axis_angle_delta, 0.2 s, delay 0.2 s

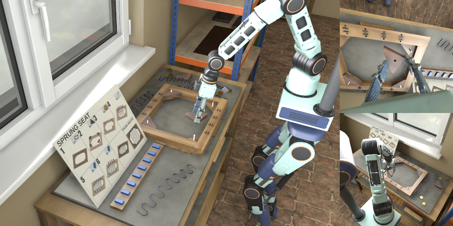R 431 262 138, 16 6 -98, -39 92 0, 56. Base. Camera 125 1468 1070, 27 -75 -60, -93 -38 5

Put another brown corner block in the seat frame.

position: -1.5 6.4 -2.1; rotation: 0.03 0.01 1.00 20.6; gripper: 4.7
base: 0.0 0.0 0.0
